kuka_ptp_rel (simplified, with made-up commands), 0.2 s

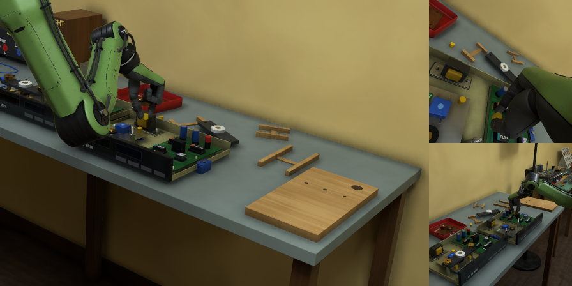R joints -1 29 123 -95 42, 432 -338 94, -5 -8 -100, 80 -60 1, 3, tips 15 33 124, 16 57 125, 7 45 64, -10 42 56. Torso joints 749. Base. Camera -1126 -934 682, 90 24 -37, 29 -95 8

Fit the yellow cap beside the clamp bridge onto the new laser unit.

PTP_REL {A1 -2.31, A2 -1.77, A3 3.15, A4 0.71, A5 -3.90}
GRIP(0.0)
